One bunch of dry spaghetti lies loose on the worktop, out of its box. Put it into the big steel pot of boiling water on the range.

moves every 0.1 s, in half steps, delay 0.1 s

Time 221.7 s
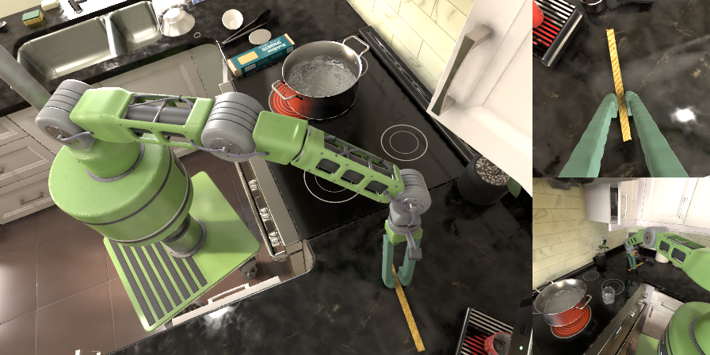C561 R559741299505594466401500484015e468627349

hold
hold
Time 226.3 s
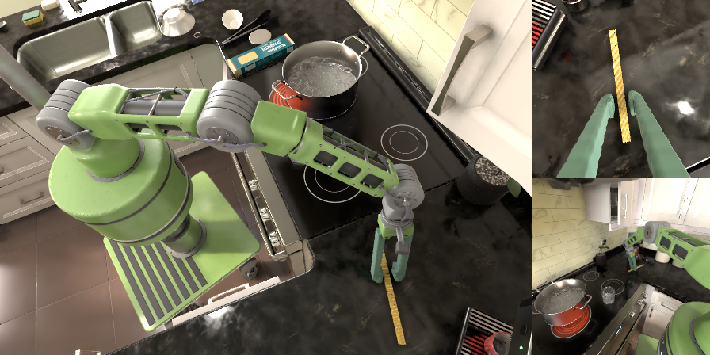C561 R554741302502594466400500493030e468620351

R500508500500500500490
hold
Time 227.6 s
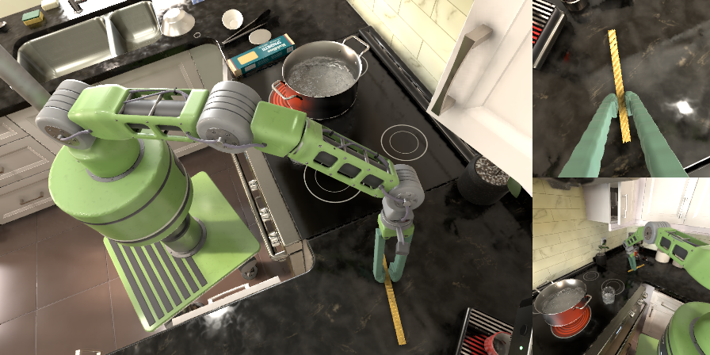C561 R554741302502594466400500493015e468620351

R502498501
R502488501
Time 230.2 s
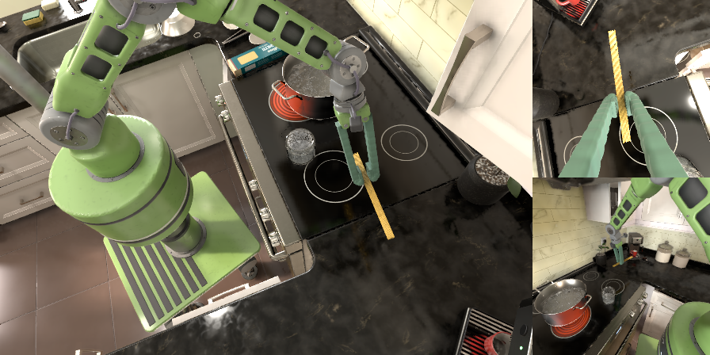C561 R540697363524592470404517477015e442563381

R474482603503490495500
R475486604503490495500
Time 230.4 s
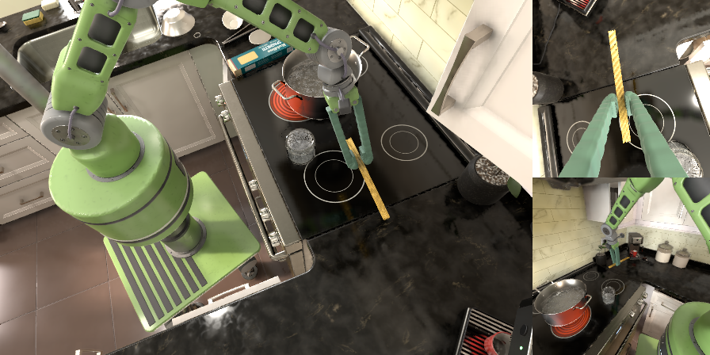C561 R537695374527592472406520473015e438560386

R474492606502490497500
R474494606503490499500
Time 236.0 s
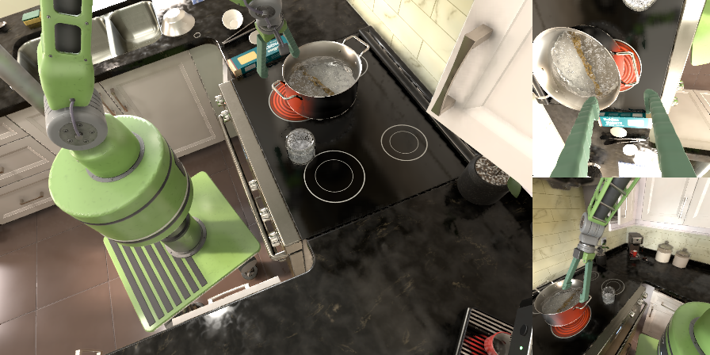C561 R484686459499592539413519454096e417547397

hold
hold
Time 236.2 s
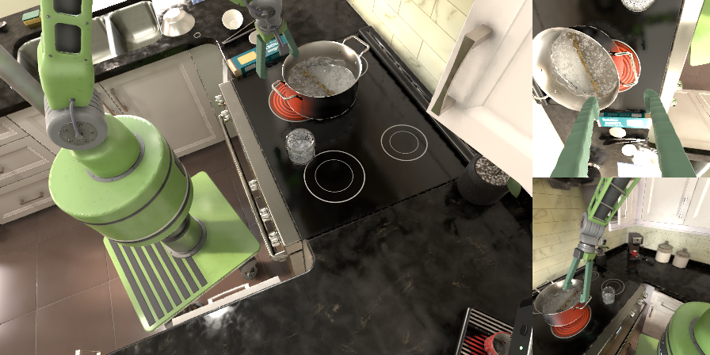C561 R484686459499592539413518454096e417547397

hold
hold
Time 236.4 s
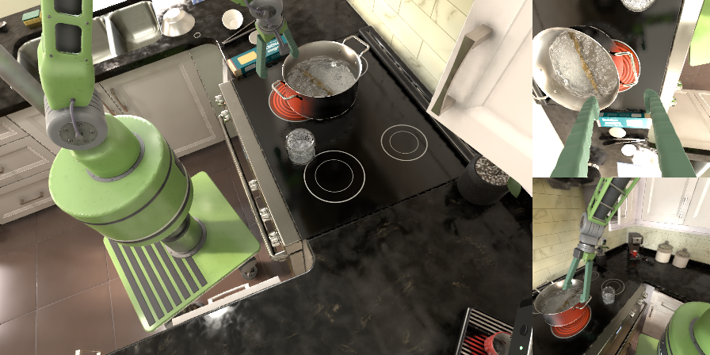C561 R484686459498592539413518453096e417547397

hold
hold
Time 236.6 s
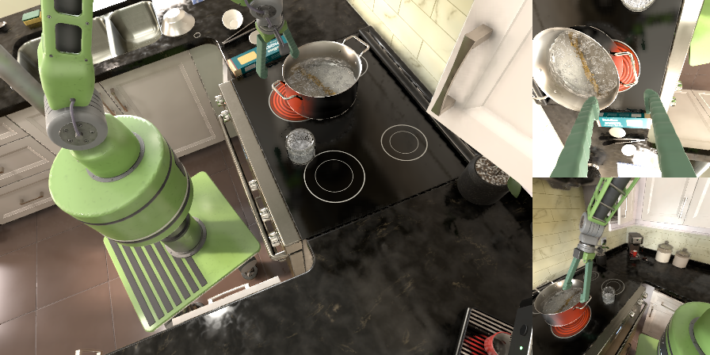C561 R484686459498592539413518453096e417547397

hold
hold
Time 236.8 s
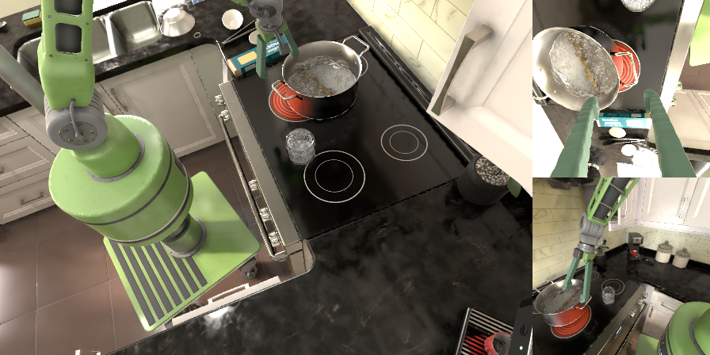C561 R484686459498592539413518453096e418547397

hold
hold
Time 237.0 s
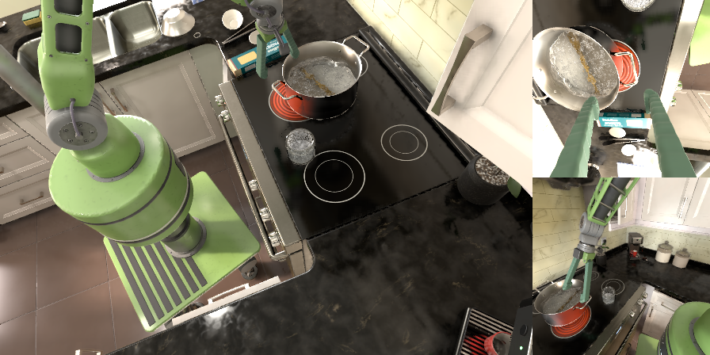C561 R484686459498592539413518453096e418547397

hold
hold
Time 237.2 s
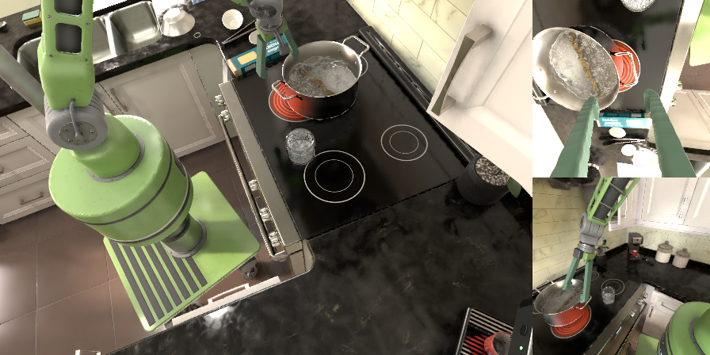C561 R484686459498592539413518453096e418547397

hold
hold
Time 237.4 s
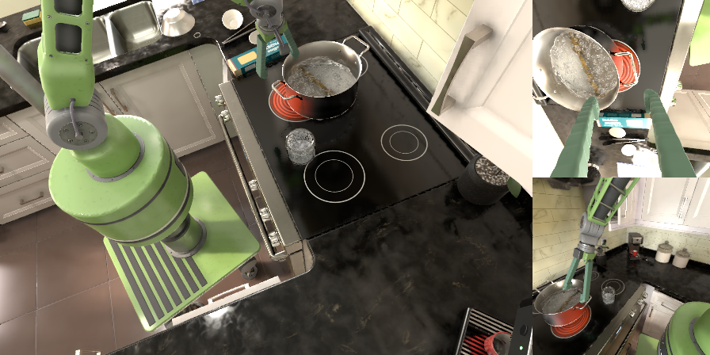C561 R484686459498592539413518453096e418547397

done
